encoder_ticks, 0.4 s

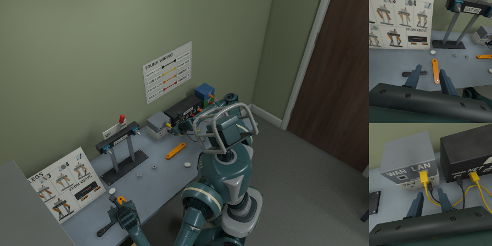R joints 80 68 -94 128 -146 76 88, 478 -306 87, 66 -22 -72, -31 -95 0, 35. L joints -2 58 41 127 -90 88 -9, 394 364 243, 66 -41 -63, -54 -84 -1, 45. Torso joints 294. Base. Camera -195 834 1443, 33 -63 -70, -89 -46 -1
2956,2827,976,3508,387,2918,3047,35,2026,2703,2516,3491,1021,3052,1943,45,294,0,0,2048

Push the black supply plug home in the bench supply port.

2939,2812,971,3471,371,2892,3046,31,2026,2703,2516,3491,1021,3052,1944,45,294,0,0,2048
